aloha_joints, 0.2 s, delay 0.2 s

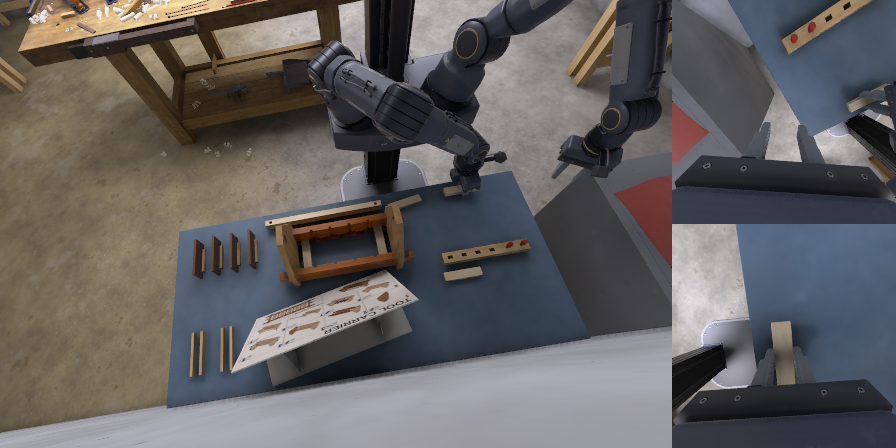R joints -26 78 25 98 -74 35 16, 317 162 33, 1 17 -99, 100 -1 0, 25. L joints 22 25 3 105 -28 47 -35, 421 359 191, 0 0 -100, -58 -82 0, 38. Torso joints 589. Base. Camera 794 -241 947, -43 -3 -90, 15 98 -10
[0.386, 0.438, 0.056, 1.832, -0.495, 0.818, -0.618, 0.34, -0.446, 1.359, 0.443, 1.719, -1.296, 0.613, 0.272, 0.23, 0.589, 0.000, 0.000, 0.000]

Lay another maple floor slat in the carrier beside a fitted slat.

[0.386, 0.437, 0.057, 1.832, -0.495, 0.818, -0.618, 0.34, -0.389, 1.137, 0.624, 1.788, -1.098, 0.801, 0.166, 0.00, 0.589, 0.000, 0.000, 0.000]
